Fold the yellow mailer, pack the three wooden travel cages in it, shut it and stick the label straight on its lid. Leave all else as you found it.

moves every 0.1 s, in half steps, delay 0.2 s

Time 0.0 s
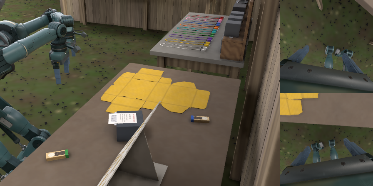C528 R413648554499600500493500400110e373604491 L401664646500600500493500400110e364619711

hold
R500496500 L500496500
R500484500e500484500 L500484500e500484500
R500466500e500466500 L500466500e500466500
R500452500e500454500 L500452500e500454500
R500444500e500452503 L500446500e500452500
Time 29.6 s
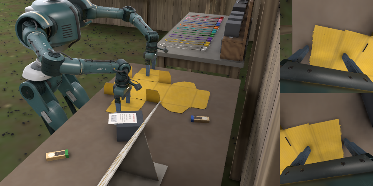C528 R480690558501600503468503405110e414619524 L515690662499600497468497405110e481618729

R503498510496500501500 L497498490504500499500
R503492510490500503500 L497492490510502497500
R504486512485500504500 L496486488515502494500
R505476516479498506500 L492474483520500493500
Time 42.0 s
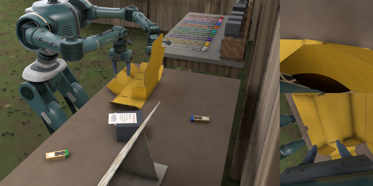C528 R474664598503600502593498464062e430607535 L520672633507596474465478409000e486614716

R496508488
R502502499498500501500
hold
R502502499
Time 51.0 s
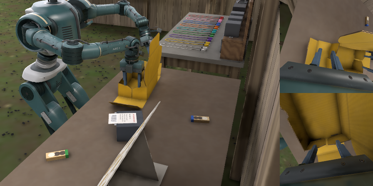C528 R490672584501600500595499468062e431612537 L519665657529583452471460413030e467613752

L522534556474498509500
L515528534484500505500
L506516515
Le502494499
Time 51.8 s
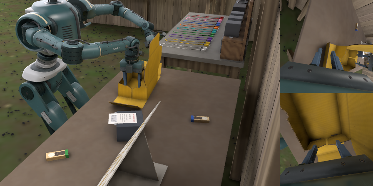C528 R490672584501600500595499468062e431612537 L524671671523571434475438425030e459615759

R499524498 L473524467516494498482
R499526498 L476542458
L486554461504498499480
L493546473
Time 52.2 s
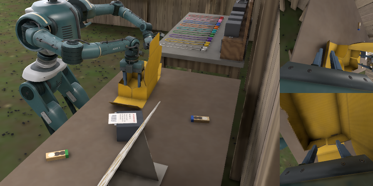C528 R490672584501600500595499468062e431612537 L520674667525575439476444421016e462615757

L498524484502500499500
L496518488512502499500
L494514485520502497500
L493506480531502495500
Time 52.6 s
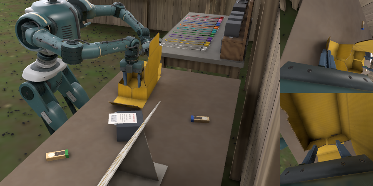C528 R490672584501600500595499468061e431612537 L519679663527575440476445420003e464617755

L492498476535502494500
L490486473538502494500
L490474470537502493500e545478447
L489458466535502494500e548468437
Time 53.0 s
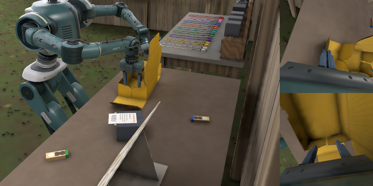C528 R490672584501600500595499468061e431612537 L518678660533585459473466410002e470615748

L486450458534502492500
L483448443532502493500
L479452436528502494513
L484464452
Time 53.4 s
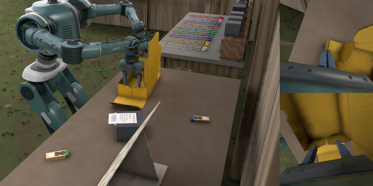C528 R490672583500600500595500468063e431612537 L516669655540590485472497404004e481608733

L494476482497502502504
L508470521482500506500
L518462544476500508495
L523474561472502509500
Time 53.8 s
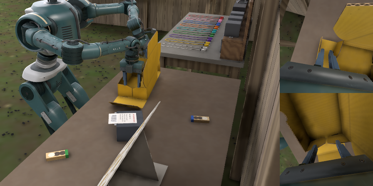C528 R490672584501600500595500468061e431612537 L514662648542590492471504404014e482606729

L523500568472502509500
L522530563473500507500
L518550551476500508491e451520559
L512556533480500507500e464518539
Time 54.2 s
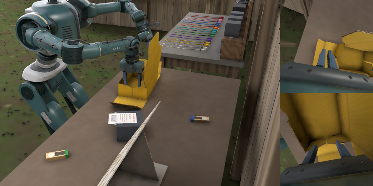C528 R490672584501600500595499468061e431612537 L518658661536589473471483406009e471609748

L509550518486500505500e480516520
L505532506492500503500e490508510
L503512500
hold
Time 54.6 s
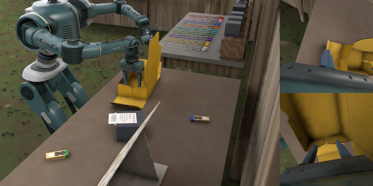C528 R490672584501600500595499468061e431612537 L520668667532586461472470409000e466612753

hold
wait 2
L502502496
hold
L502502496
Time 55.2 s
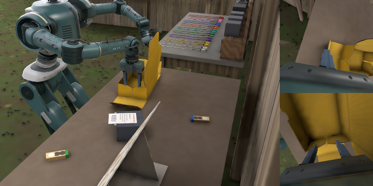C528 R490672584501600500595499468061e431612537 L520669667532586461472469409000e466611753

hold
hold
R499510496498498504500
R498494497500494503509
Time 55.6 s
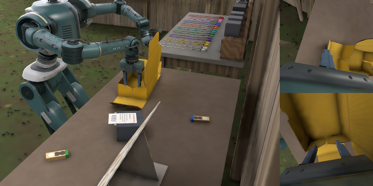C528 R490672584501600500595499468061e431612537 L520669667532586461472469409000e466611753

R500480500
R502468509504498499515
R511462542512500496500
R520464574521500494509
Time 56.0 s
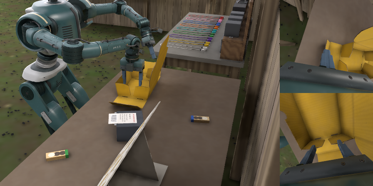C528 R490668584500600501596500471079e431610537 L520669667532586461472469409000e466611753

R526484595524500492500
R530510600524500492505e531514539
R530530597522500493500e527526540
R527542590521500494500e527536543 L501500502498500501513
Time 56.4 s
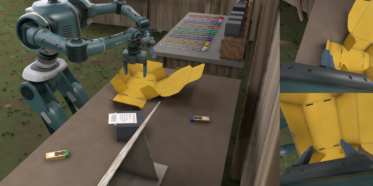C528 R494664600504599515596500471092e435611541 L520669667532586461472469409000e466611753

R522562576518500494500 L503494500491500502500
R517578557514500495503 L503492500485500504522
R511574539509500496500 L506490501481500504500
R507562527508500497500 L504496502479500506509
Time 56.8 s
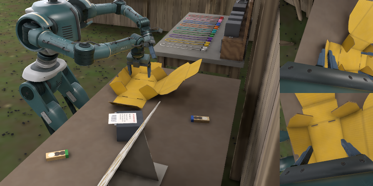C528 R500675617508596528596501471096e440618550 L520668667531585457473465410014e465612754

R505550514 L502504503479500506500
R502540503 L502510503480500507500
R499532498 L501512504484500505500
R499526498 L501510504487500502500
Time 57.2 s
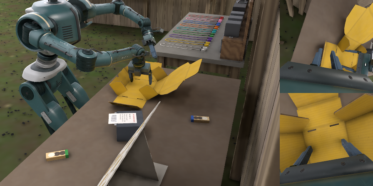C528 R501688622509594533596501471096e441628554 L521668667527578444475449417028e461613757

L501508502492500503500
R499520498 L503506500497500502503
hold
hold
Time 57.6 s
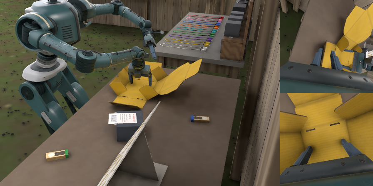C528 R501689622510594533596500471096e441628554 L521669667525575439476444421028e460614758

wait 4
L501500502
hold
hold
hold
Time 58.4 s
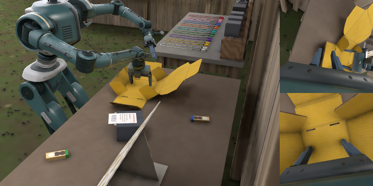C528 R501689622510594533596500471096e441628554 L521669668526575439476444421031e460614758

R499524498 L495526494496500501491
R499528498 L489550486492500503479
L487564472
L490562463498500501481
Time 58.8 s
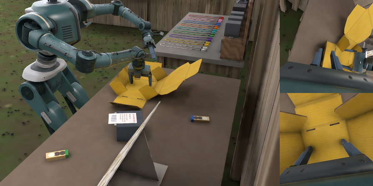C528 R501689622510594533596500471096e441629554 L520674666525573437476441422019e460616758

L493546468
L496528481502500499500
L493520480513502498500e518496484
L492514479525502497500e527492475
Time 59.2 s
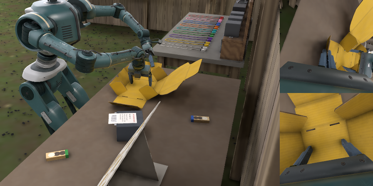C528 R501689622510594533596500471096e441628554 L518681662527573437477441423003e463618755

L489506476532502496500e530490473
L491496474532502496500
L490484473530502497500
L489468468528504497500
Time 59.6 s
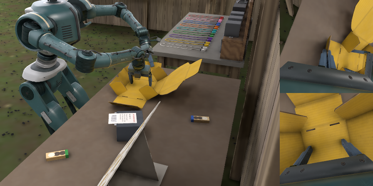C528 R501689622510594533596500471096e441628554 L518679660532583454474461411002e468616750

L487454462525504497500
L484452452525502497500
L480454440525502497500
L476456428525502497500e550468410
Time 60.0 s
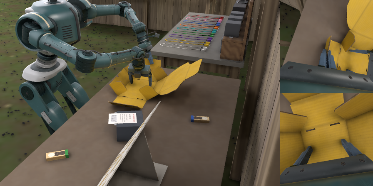C528 R501689622510594533596500471096e441628554 L517671655538589475472485405004e476612741

L474466422525502497500e546468398
L473476423522502496508e536472398
L482486449
L502480483494500505500
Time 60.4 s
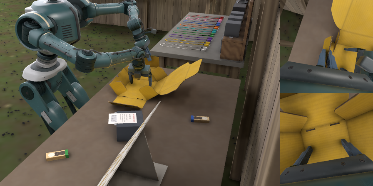C528 R501689622510594533596500471096e440628554 L513662644543590493472506404010e484606725

R499528498 L528468491482500516500
L551468477479500526493
L568490467481502532500
L577516466482502533487
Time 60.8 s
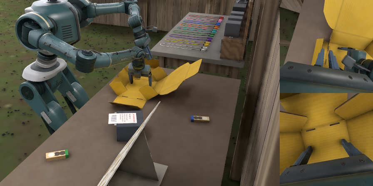C528 R501689622510594533596500471096e440628554 L516657637534593487471498404013e486604719

L579534466485502531500
L579544469489504526500
L567550475495502516500
L550552483498500507500
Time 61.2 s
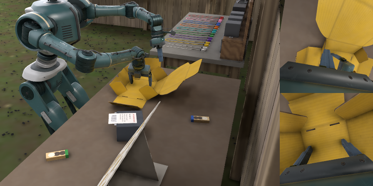C528 R501689622510594533596500471096e441628554 L532662630512597477472481406000e488610708

L530548490
L518540497
L509526498
hold
